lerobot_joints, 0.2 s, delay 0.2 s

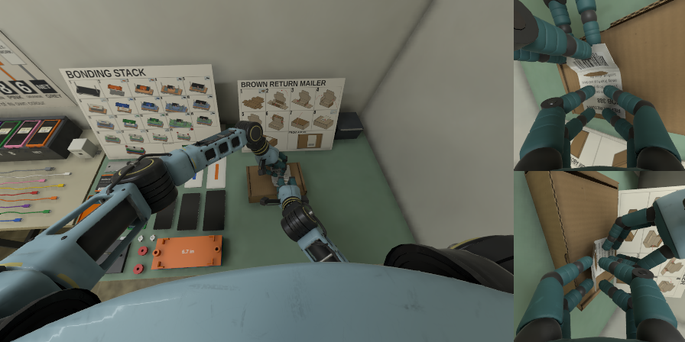R joints -29 12 -28 126 -38 -54 45, 397 -140 951, 78 -7 -63, 62 -6 78, 7, tips 19 -16 132, 19 6 128, -19 7 129, -19 -17 132. L joints 60 -4 -82 48 88 -61 -63, 473 -134 935, -14 -49 -86, 23 83 -51, 10, tips 19 13 131, 19 -13 131, -19 -14 131, -19 12 131. Torso joints 853. Base. Head -7 59. Camera 119 -7 1537, 51 -6 -86, -12 -99 0
{"right_j1.pos": -28.9, "right_j2.pos": 11.5, "right_j3.pos": -28.3, "right_j4.pos": 125.6, "right_j5.pos": -37.9, "right_j6.pos": -54.4, "right_j7.pos": 45.2, "right_grip.pos": 6, "right_thumb_x.pos": 18.8, "right_thumb_y.pos": -16.4, "right_thumb_z.pos": 131.5, "right_index_x.pos": 18.6, "right_index_y.pos": 6.4, "right_index_z.pos": 128.5, "right_middle_x.pos": -18.6, "right_middle_y.pos": 6.6, "right_middle_z.pos": 128.6, "right_ring_x.pos": -18.6, "right_ring_y.pos": -16.6, "right_ring_z.pos": 132.0, "left_j1.pos": 59.7, "left_j2.pos": -3.7, "left_j3.pos": -82.2, "left_j4.pos": 48.0, "left_j5.pos": 88.4, "left_j6.pos": -60.5, "left_j7.pos": -63.0, "left_grip.pos": 9, "left_thumb_x.pos": 19.1, "left_thumb_y.pos": 13.0, "left_thumb_z.pos": 131.2, "left_index_x.pos": 18.6, "left_index_y.pos": -13.4, "left_index_z.pos": 130.7, "left_middle_x.pos": -18.6, "left_middle_y.pos": -13.6, "left_middle_z.pos": 130.9, "left_ring_x.pos": -18.6, "left_ring_y.pos": 11.7, "left_ring_z.pos": 130.7, "t1.pos": 852.9, "forward.pos": 0.0, "left.pos": 0.0, "turn_left.pos": 0.0, "pan.pos": -6.8, "tilt.pos": 59.0}

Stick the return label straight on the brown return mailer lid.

{"right_j1.pos": -32.9, "right_j2.pos": 21.3, "right_j3.pos": -19.5, "right_j4.pos": 136.4, "right_j5.pos": -25.3, "right_j6.pos": -57.1, "right_j7.pos": 42.0, "right_grip.pos": 11, "right_thumb_x.pos": 18.2, "right_thumb_y.pos": -15.6, "right_thumb_z.pos": 130.9, "right_index_x.pos": 18.6, "right_index_y.pos": 15.3, "right_index_z.pos": 130.5, "right_middle_x.pos": -18.6, "right_middle_y.pos": 15.4, "right_middle_z.pos": 130.7, "right_ring_x.pos": -18.6, "right_ring_y.pos": -15.4, "right_ring_z.pos": 130.9, "left_j1.pos": 60.0, "left_j2.pos": -5.1, "left_j3.pos": -84.1, "left_j4.pos": 44.0, "left_j5.pos": 91.1, "left_j6.pos": -59.5, "left_j7.pos": -65.6, "left_grip.pos": 24, "left_thumb_x.pos": 17.4, "left_thumb_y.pos": 29.5, "left_thumb_z.pos": 134.1, "left_index_x.pos": 18.6, "left_index_y.pos": -13.8, "left_index_z.pos": 130.9, "left_middle_x.pos": -18.6, "left_middle_y.pos": -14.0, "left_middle_z.pos": 131.0, "left_ring_x.pos": -18.6, "left_ring_y.pos": 36.6, "left_ring_z.pos": 135.6, "t1.pos": 852.1, "forward.pos": -0.2, "left.pos": 0.0, "turn_left.pos": 0.0, "pan.pos": -6.8, "tilt.pos": 59.0}
